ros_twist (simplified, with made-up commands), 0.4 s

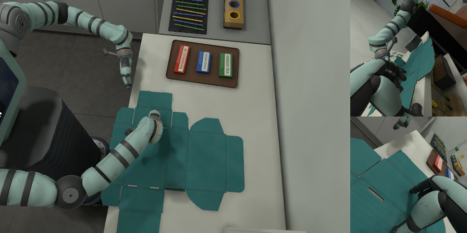R 529 86 17, 0 0 -100, 7 100 0, 60, tips 13 -11 103, 13 87 105, 5 37 62. L 401 237 35, 15 -43 -89, -29 84 -45, 31, tips 13 -9 91, 13 -69 92, 5 -36 62. Base. Camera 623 -301 941, -1 42 -91, 99 10 3

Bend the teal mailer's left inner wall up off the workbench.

right_twist: {linear: {x: -0.042, y: 0.006, z: -0.018}, angular: {x: 0.00, y: 0.01, z: 0.00}}
right_gripper: {position: 0.060}
right_thumb: {thumb_x: 0.000, thumb_y: 0.000, thumb_z: 0.000}
right_index: {index_x: 0.000, index_y: 0.000, index_z: 0.000}
right_middle: {middle_x: 0.000, middle_y: 0.000, middle_z: 0.000}
left_twist: {linear: {x: 0.000, y: 0.001, z: 0.001}, angular: {x: -0.01, y: 0.00, z: 0.00}}
left_gripper: {position: 0.031}
left_thumb: {thumb_x: 0.000, thumb_y: 0.000, thumb_z: 0.000}
left_index: {index_x: 0.000, index_y: 0.000, index_z: 0.000}
left_middle: {middle_x: 0.000, middle_y: 0.000, middle_z: 0.000}
cmd_vel: {linear: {x: 0.000, y: 0.000}, angular: {z: 0.000}}
